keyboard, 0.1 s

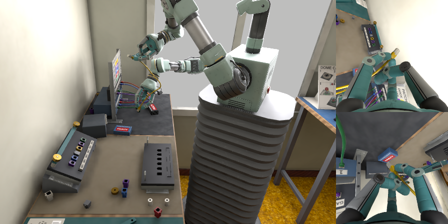R -117 571 1097, -36 78 -50, 24 -44 -86, 24, tips 0 28 102, 13 8 147, -14 8 147. L -130 280 1000, -72 39 -57, -36 -92 -17, 15, tips 0 -28 100, 10 -5 147, -7 -3 146. Base. Camera 697, 2 48 88, 100 -5 0

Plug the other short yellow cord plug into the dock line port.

R> x20 index -5 -3 -2 middle 5 -3 -2 L> z2
